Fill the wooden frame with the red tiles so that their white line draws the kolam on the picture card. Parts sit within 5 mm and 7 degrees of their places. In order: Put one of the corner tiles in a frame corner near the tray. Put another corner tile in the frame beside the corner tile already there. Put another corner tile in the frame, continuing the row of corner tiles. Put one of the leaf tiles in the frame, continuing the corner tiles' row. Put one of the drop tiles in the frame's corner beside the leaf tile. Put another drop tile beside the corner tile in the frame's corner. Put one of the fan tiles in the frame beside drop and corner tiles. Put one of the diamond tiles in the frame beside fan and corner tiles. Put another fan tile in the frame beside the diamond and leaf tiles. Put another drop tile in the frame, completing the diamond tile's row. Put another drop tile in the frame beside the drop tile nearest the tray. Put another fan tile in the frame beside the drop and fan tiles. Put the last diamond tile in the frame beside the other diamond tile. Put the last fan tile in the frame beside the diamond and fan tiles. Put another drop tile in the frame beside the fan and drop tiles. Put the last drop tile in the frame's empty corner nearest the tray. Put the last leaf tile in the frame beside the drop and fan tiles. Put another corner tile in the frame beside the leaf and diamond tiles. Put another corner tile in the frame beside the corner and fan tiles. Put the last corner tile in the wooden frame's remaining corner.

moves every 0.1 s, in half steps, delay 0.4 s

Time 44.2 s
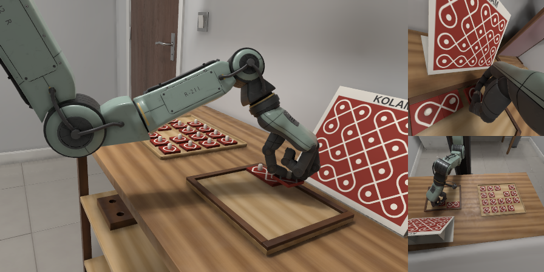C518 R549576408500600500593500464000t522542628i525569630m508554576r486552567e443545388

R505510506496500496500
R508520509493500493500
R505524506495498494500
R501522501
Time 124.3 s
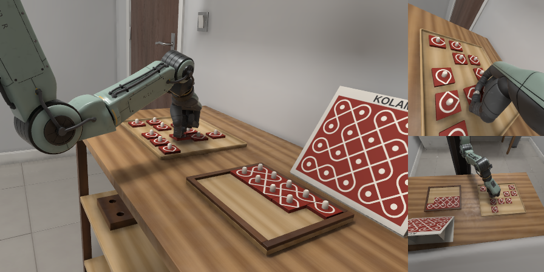C518 R485580487500600500526500597000t523542628i525569630m508553577r487550568e426549397

R550468427500536500500
R553472425497536500500
R553480422497536500500
R553486419499538499500
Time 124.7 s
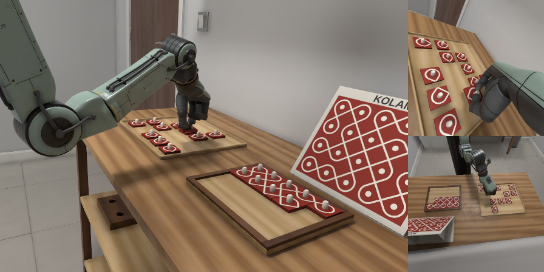C518 R492571477500600500543500590000t523542628i525569630m508554576r487552567e426549395

R555492418499538499500
R556494416499536501500
R556498413497536500500
R556502413499538499500
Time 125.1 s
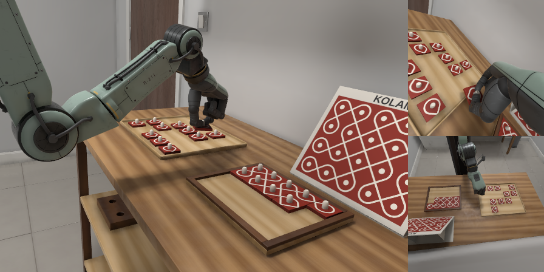C518 R503565461500600501565500576000t523542628i525569630m508554576r487552567e427550391

R556506413499538499500
R556506411497536500500
R556508411497536500500
R555508412499536499500
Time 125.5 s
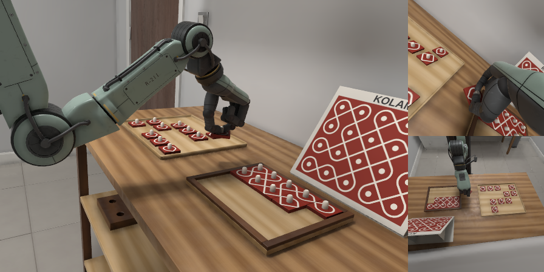C518 R515563442500600501584500554000t523542628i525569630m508554576r487552567e428550387

R555510412499536499500
R553512413499538499500
R552514415499538499500
R552514417497536500500
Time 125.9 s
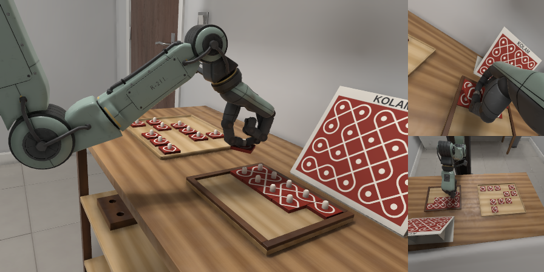C518 R527565423499600501596501529000t523542628i525569630m508554576r487552567e430550384

R550516419497536500500
R549520423499536499500
R541520435497532497500
R531522448497526497500
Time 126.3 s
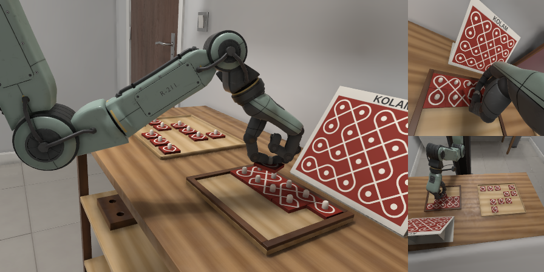C518 R539567404500600501600500501000t523542628i525569630m508554576r487552567e434549381

R521520464499518499500
R512518481499510499500
R506512492499504499500
R503508497
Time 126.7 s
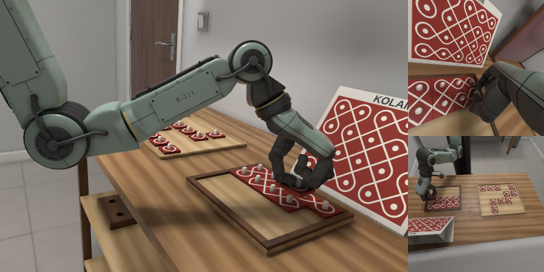C518 R549571387499600501597501475000t523542628i525569630m508554576r487552567e440547379

R500504500
hold
R500500500
hold
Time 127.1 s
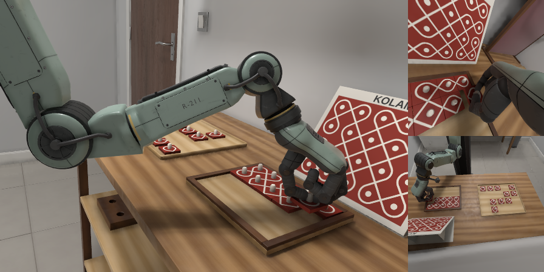C518 R553575382500600501594500466000t523542628i525569630m508554576r487552567e442547378

hold
R500510503492500497500
R500520503486500494500
R498522504489498494500
R499516501
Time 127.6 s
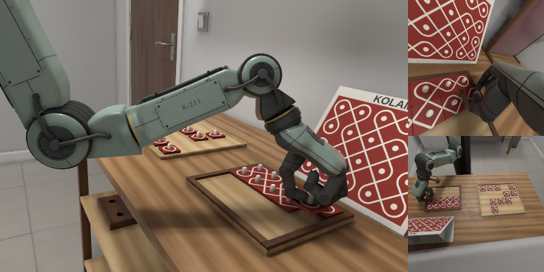C518 R553576381500600500594500466000t523542628i525569630m508554576r487552567e442547378

R499510501499500499500
R500506503
R500506503504500502500
R500506500508500503500
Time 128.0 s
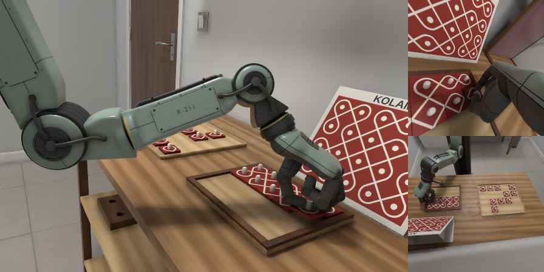C518 R553579382504600493594494467000t523542628i525569630m508554576r487552567e439548379

R503506500506500503500
R504504502503500503500
R504504502
hold
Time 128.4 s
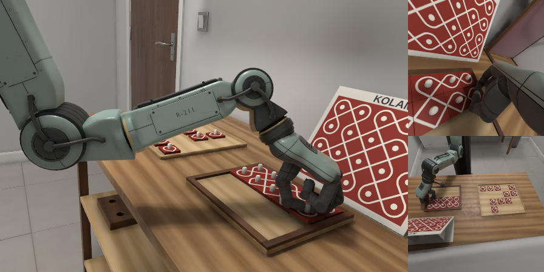C518 R553581382503600495594495467000t523542628i525569630m508554576r487552567e438548379

R500500500
hold
hold
Rt500502500i500497499
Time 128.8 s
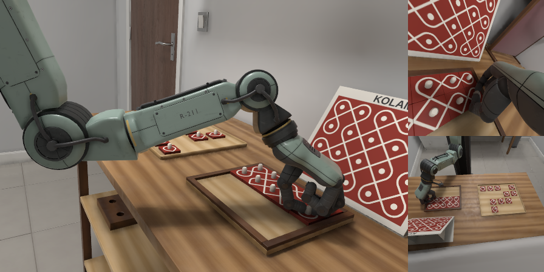C518 R553582382501600497594498467000t523542628i525568630m508554576r487552567e440547379

Rt500501500i500499500
Rt500499500i500501500
hold
Rt500499499i500501499
